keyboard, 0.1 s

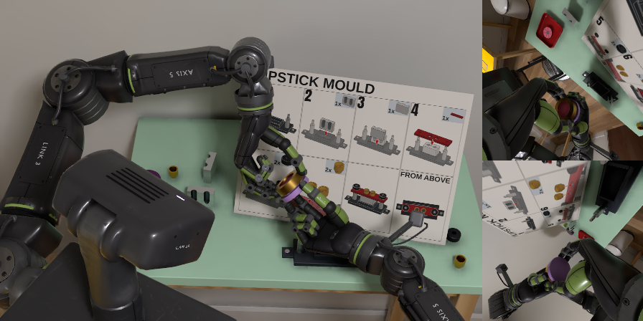R 113 952 888, -70 -58 43, -36 80 48, 50, tips 15 13 124, 25 78 125, 7 78 125, -10 43 56, -22 42 51. L 94 935 901, 69 60 -40, 68 -73 9, 45, tips 16 -16 124, 24 -75 125, 6 -76 125, -10 -40 62, -21 -40 56. Base. Camera 1152, 1 70 71, 100 -2 0

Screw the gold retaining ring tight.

R> x15 L> d1 w1 i9 e8 l5 x15 thumb -1 0 0 ring 0 0 -2
